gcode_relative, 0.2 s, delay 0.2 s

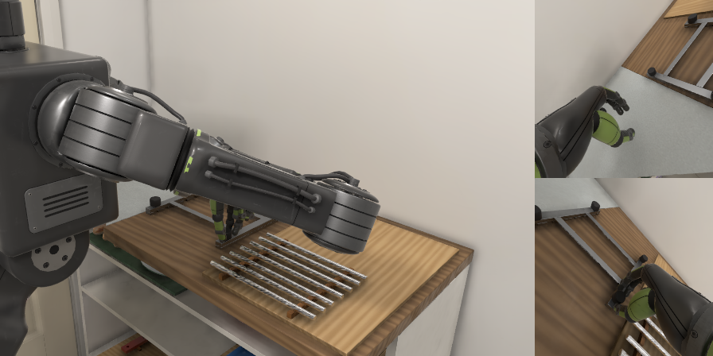R 384 -82 34, 0 0 -100, 97 23 0, 22, tips 14 27 125, 24 66 126, 6 62 125, -10 42 58, -21 41 53. L 473 306 102, -1 -1 -100, -93 38 0, 35, tips 15 -22 125, 24 -72 126, 6 -72 126, -10 -40 66, -21 -39 59. Base. Camera -285 -731 524, 72 59 -37, 65 -76 4

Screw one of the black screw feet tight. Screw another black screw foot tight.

T1 G91 G1 X-1.1 Y0.2 Z0.0 A0.0 B-0.1 C19.4 S35.5
T1 M100 (thumb) 0.0 0.9 0.3
T1 M100 (ring) 0.0 -1.5 1.2
T1 M100 (little) 0.9 -2.5 2.0
T2 G91 G1 X5.5 Y-12.7 Z-4.1 A0.0 B-0.1 C10.5 S35.3
